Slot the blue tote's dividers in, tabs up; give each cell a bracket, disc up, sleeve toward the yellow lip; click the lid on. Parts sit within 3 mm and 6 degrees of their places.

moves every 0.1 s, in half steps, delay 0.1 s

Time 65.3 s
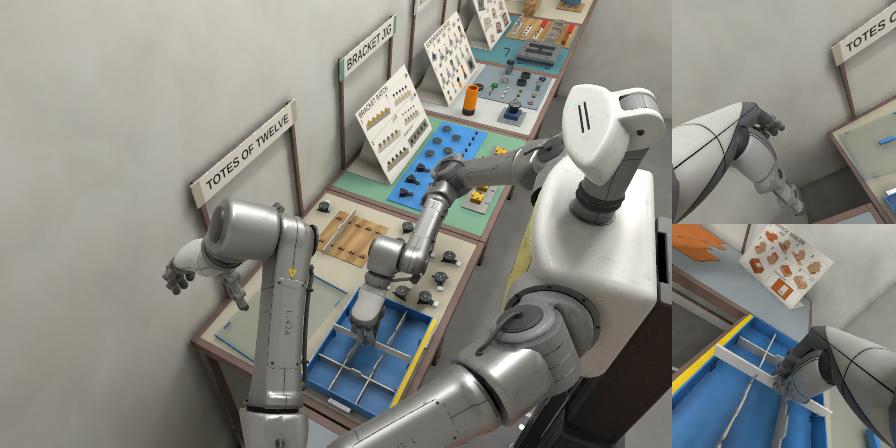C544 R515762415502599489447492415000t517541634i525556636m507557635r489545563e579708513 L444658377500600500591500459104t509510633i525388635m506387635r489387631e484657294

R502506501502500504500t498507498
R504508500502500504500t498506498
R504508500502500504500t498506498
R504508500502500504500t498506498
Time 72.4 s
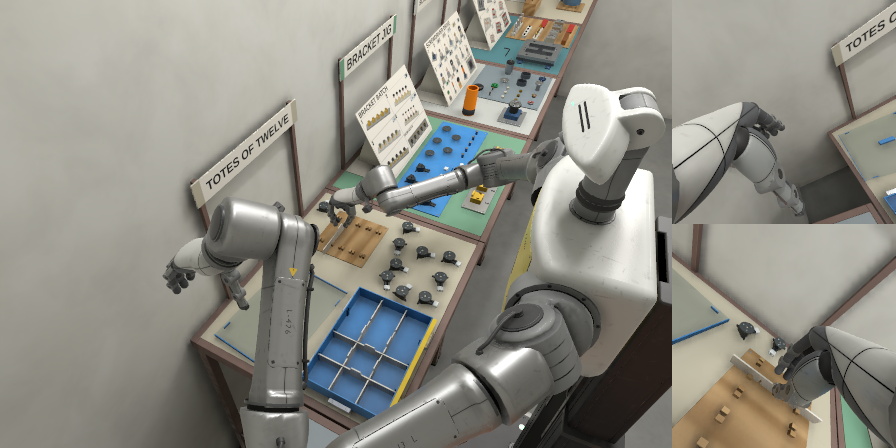C544 R496762526493600502411493546014t516536634i526566635m507566635r490543571e611710522 L444658377500600500591500459104t509510633i525388635m506387635r489387631e484657294

R499526518
R501514503
hold
R501500498500500500500
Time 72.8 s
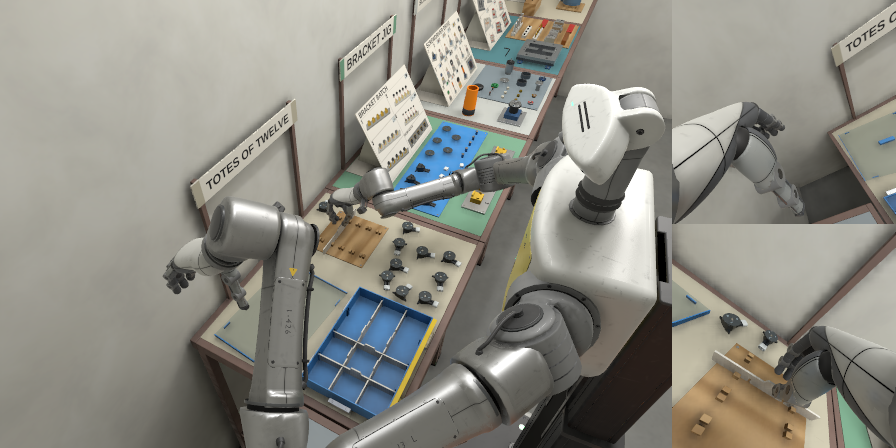C544 R496765528494600503413493549014t516536634i526566635m507566635r490543571e610712520 L444658377500600500591500459104t509510633i525388635m506387635r489387631e484657294

hold
hold
R503498499
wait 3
R502512501
R502526501
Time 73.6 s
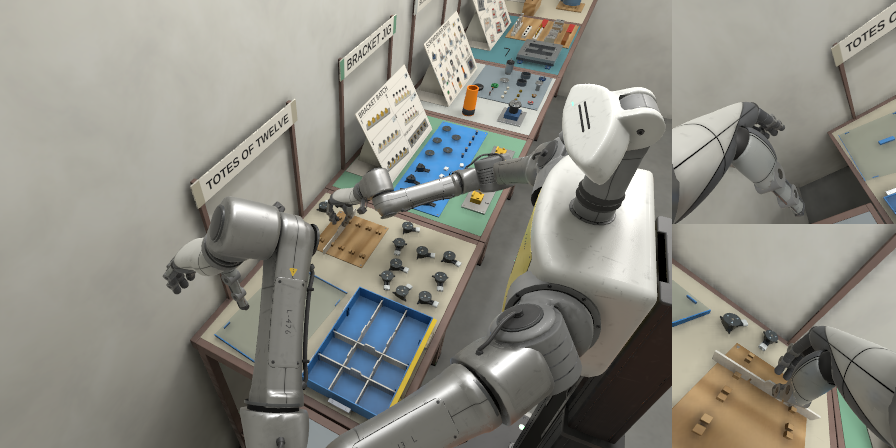C544 R496766528494600503413493549014t516536634i526566635m507566635r490543571e610713520 L444658377500600500591500459104t509510633i525388635m506387635r489387631e484657294

R501530498
R501526498
R502514497
hold
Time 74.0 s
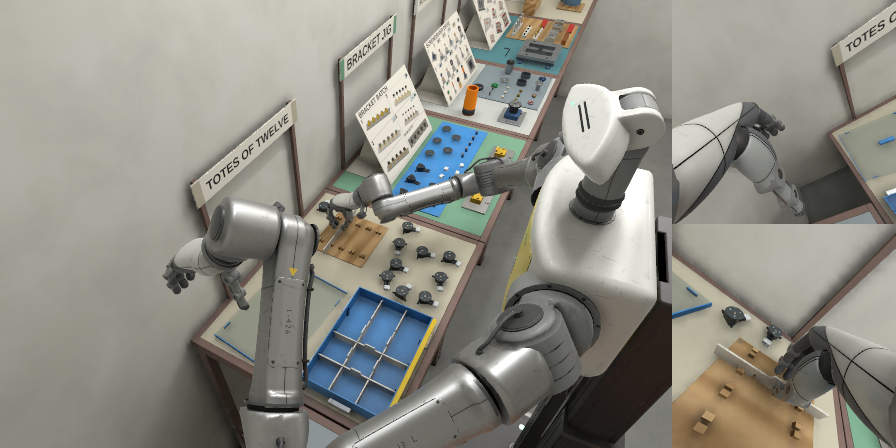C544 R496772528494600503413493549014t516536634i526566635m507566635r490543571e610715518 L444658377500600500591500459104t509510633i525388635m506387635r489387631e484657294

R503498499
Rt500502500i500498500m500498500
Rt501505500i500495500m500495500
Rt501505500i500495500
